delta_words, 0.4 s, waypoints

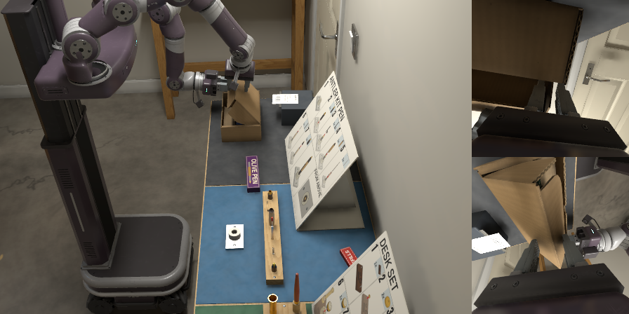R -48 1000 1598, -11 90 43, -99 -13 3, 47. L -53 1054 1692, 99 14 -4, 4 -2 100, 24. Base. Camera 1153, -4 63 77, 100 6 0

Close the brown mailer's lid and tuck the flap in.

R down 2 tipaway 0 close 1 L left 46 up 6 away 3 cw 1 B500500500
